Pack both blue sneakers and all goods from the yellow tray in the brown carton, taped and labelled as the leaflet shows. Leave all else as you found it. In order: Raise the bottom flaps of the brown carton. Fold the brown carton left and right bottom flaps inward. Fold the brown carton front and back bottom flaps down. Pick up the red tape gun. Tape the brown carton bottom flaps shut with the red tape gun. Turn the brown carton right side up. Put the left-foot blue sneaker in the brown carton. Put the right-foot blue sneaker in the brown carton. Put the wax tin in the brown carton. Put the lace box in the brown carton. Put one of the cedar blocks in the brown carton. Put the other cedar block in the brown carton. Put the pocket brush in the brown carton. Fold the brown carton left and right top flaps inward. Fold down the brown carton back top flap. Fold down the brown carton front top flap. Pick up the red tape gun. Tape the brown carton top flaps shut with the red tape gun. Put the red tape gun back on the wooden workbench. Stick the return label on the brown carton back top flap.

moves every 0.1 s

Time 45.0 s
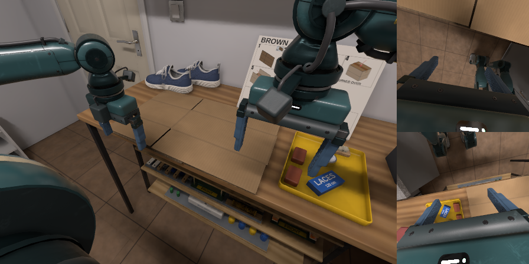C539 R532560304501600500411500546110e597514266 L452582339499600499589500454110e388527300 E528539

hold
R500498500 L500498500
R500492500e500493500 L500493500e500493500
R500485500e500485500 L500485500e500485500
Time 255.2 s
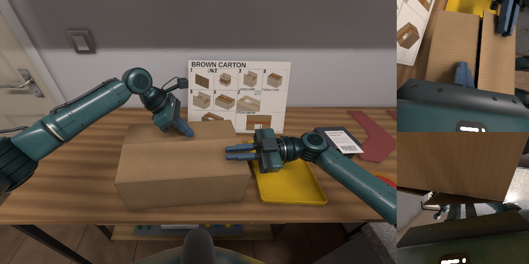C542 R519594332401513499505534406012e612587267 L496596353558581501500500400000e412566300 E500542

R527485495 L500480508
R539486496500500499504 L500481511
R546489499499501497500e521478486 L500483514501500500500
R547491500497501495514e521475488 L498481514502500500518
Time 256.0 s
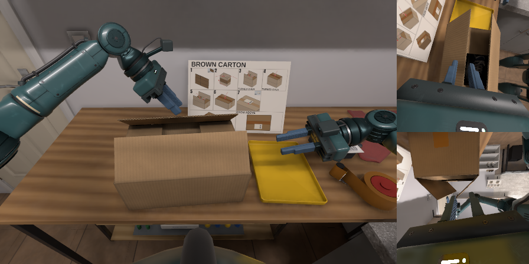C542 R554587333406534501504516401034e627569260 L486573355558582502501501400030e409556302 E500542

R536500507486505484500 L466467487499500500534
R534500507487504486500 L461473488499501500540
R521500504492503491500 L456480489499501500540e473490483
L453486490499500500540
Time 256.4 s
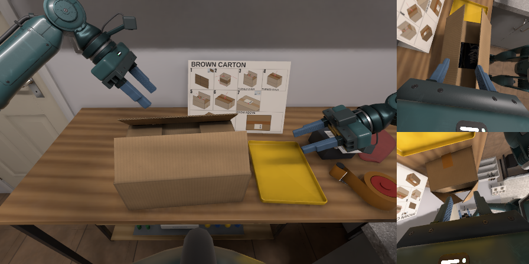C542 R565587335413550500500500400050e628563261 L468563350558582501501500400066e398551296 E500542

R500501500 L451490490500500500540
L454491491500500500539
R500500500 L472494495
L491498499
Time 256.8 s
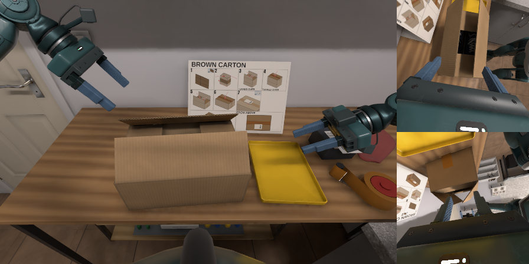C542 R565587335413550500500500400050e628563261 L453559347558582501501500400102e389550288 E500542

L500500500
hold
hold
hold
L501501501
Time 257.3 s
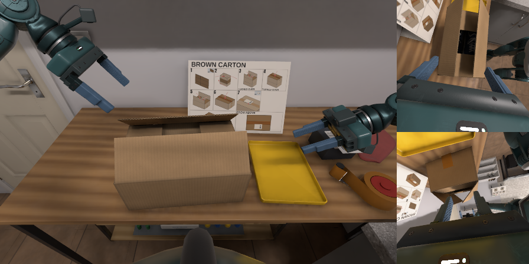C542 R565587335413550500500500400050e628563261 L453559347558582501501500400109e389550288 E500542

R499501500
hold
hold
hold
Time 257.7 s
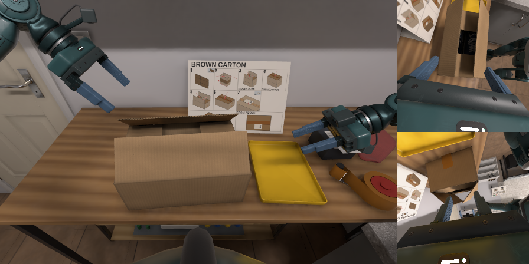C542 R565587335413550500500500400050e628563261 L453559347558582501501500400109e389550289 E500542

R529509499498501487500
R558519497497502475500
R572522496497503470500
R572522496497503469500e506482494 L500500500
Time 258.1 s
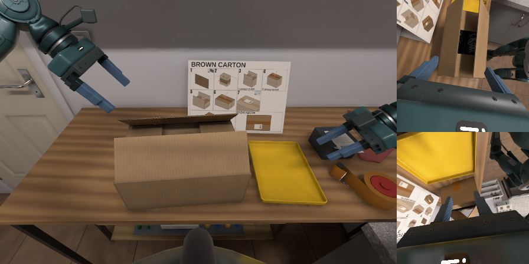C542 R588595334435576500497498400050e630558259 L453559347558582501501500400109e389550289 E500542

R572521496497503469500
R573520496497503469500
R574520496498504469500
R575520496498504468500
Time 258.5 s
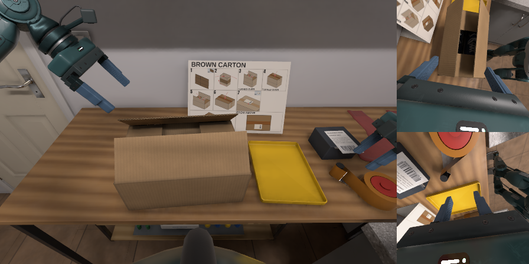C542 R619603333474597500490497400050e632554258 L453560347558582501501500400109e389550288 E500542

R575518495497503468500
R574517495497503468500
R574517495497503469500
R569515496497503471500
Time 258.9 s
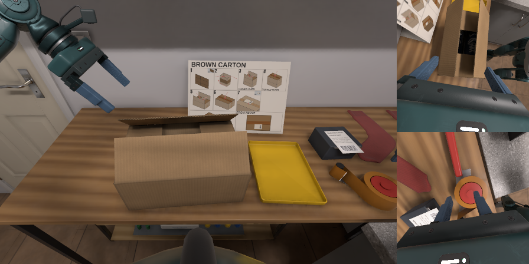C542 R651610331519598496485499401050e632554258 L453560347558582501501500400109e389550288 E500542

R544508498498502481500
R516502500
R502500500
hold
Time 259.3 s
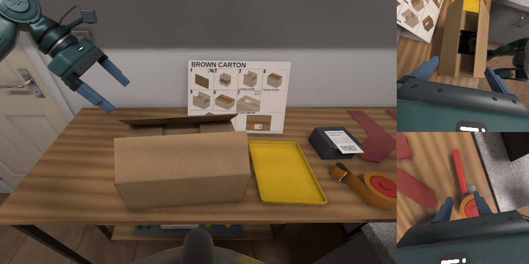C542 R658612331530595495484500401050e631554259 L453560347558582501501500400109e389550289 E500542

R501503500500500499500
R505515499
R508528498
R509533498e498505504
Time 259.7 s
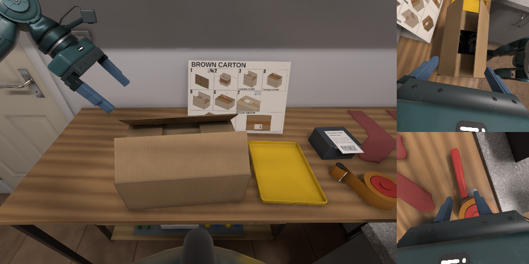C542 R660620331530595494484499401050e631556259 L453560347558582501501500400109e389550288 E500542

R509531499e497506504
R508527499
R507525498
R507522499
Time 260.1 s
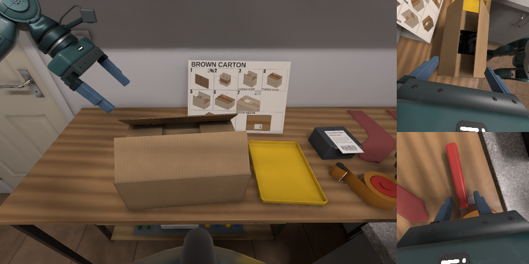C542 R664631330530595495484499401050e629559262 L453559347558582501501500400109e389550289 E500542

R507519499
R504512499
hold
R500500500 L500500500
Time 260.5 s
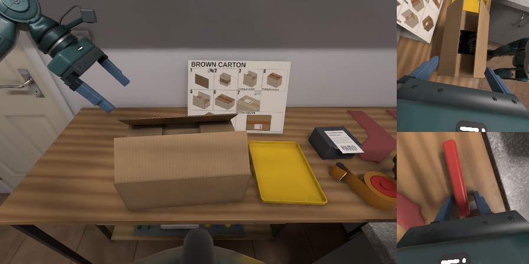C542 R665635330530595495484499401050e628562263 L453559347558582501501500400109e389550289 E500542

R500500500501500500460
R500500500501500500460
R500500500500500500460
R500500500500500500461
